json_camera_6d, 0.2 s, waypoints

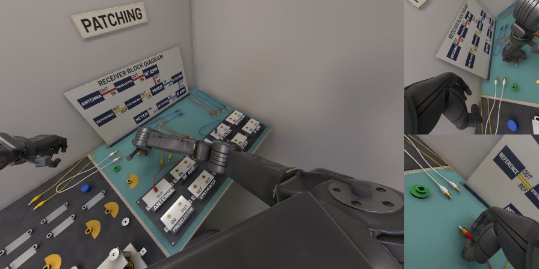R -285 81 702, 0 63 78, -73 -53 43, 12, tips 15 22 91, 14 57 92, 5 37 62, -8 34 56, -18 32 50. L -435 69 455, -17 63 75, 11 77 -62, 12, tips 14 -22 90, 14 -57 91, 5 -37 63, -8 -33 56, -18 -32 50. Base. Head -22 51. Camera 1453, 0 -63 -78
{"right": {"position": [-0.285, 0.081, 0.702], "rotation": [-0.686, 0.569, -0.454, -0.728, -0.535, 0.430], "gripper": 0.012, "thumb": [0.015, 0.022, 0.091], "index": [0.014, 0.057, 0.092], "middle": [0.005, 0.037, 0.062], "ring": [-0.008, 0.034, 0.056], "little": [-0.018, 0.032, 0.050]}, "left": {"position": [-0.435, 0.069, 0.455], "rotation": [0.978, 0.024, 0.207, 0.113, 0.774, -0.623], "gripper": 0.012, "thumb": [0.014, -0.022, 0.090], "index": [0.014, -0.057, 0.091], "middle": [0.005, -0.037, 0.063], "ring": [-0.008, -0.033, 0.056], "little": [-0.018, -0.032, 0.050]}, "base": [0.000, 0.000, 0.000], "head": [-0.377, 0.891]}

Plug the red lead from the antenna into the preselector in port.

{"right": {"position": [-0.284, 0.084, 0.705], "rotation": [-0.686, 0.569, -0.454, -0.728, -0.535, 0.429], "gripper": 0.013, "thumb": [0.015, 0.022, 0.091], "index": [0.014, 0.057, 0.092], "middle": [0.005, 0.037, 0.063], "ring": [-0.008, 0.034, 0.056], "little": [-0.017, 0.032, 0.050]}, "left": {"position": [-0.435, 0.069, 0.455], "rotation": [0.978, 0.024, 0.207, 0.113, 0.774, -0.623], "gripper": 0.012, "thumb": [0.014, -0.021, 0.090], "index": [0.014, -0.057, 0.091], "middle": [0.005, -0.037, 0.063], "ring": [-0.008, -0.034, 0.055], "little": [-0.017, -0.032, 0.050]}, "base": [0.000, 0.000, 0.000], "head": [-0.377, 0.891]}
